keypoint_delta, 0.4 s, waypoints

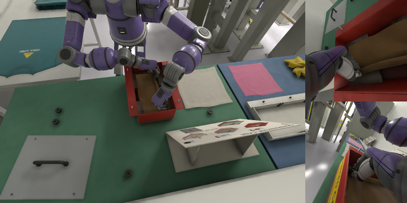R 33 667 628, 35 93 6, 93 -35 -1, 1, tips 16 32 124, 21 49 125, 4 46 125, -13 47 121. L 70 668 403, 32 95 5, 81 -30 50, 0, tips 16 -29 124, 21 -43 123, 5 -40 122, -12 -47 122. Base. Camera 731, 2 84 54, 100 -2 0

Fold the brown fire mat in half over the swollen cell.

R499498499466514502533489501t499487501i500524500m500529501r499526501 L500498501529489516470511481t499510500i500470502m499466503r499475500 B500500500
